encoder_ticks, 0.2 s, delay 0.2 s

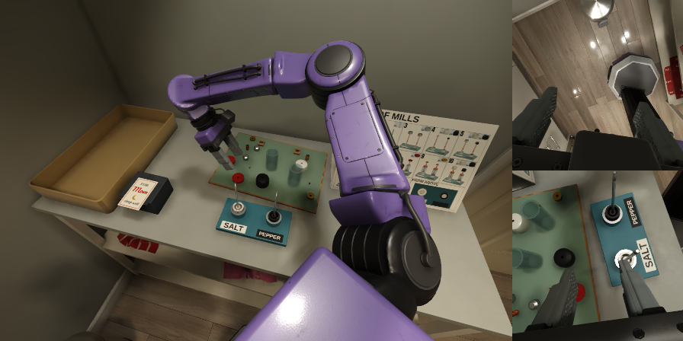R joints 121 39 46 85 -16 -125 49, 478 -311 212, -45 -22 -87, -45 89 1, 50. L joints 170 -17 -49 100 51 -104 -17, 364 435 458, 0 0 -100, 0 -100 0, 94. Torso joints 831. Base. Head -43 50. Camera 106 -52 683, 47 -45 -76, -69 -73 0
3423,2491,2567,3011,1867,625,2600,50,3979,1855,1490,3188,2633,866,1851,94,831,0,0,2048,1556,2611

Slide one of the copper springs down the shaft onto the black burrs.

3299,2466,2627,2871,1691,591,2337,22,3979,1856,1490,3188,2633,865,1852,94,831,0,0,2048,1556,2611
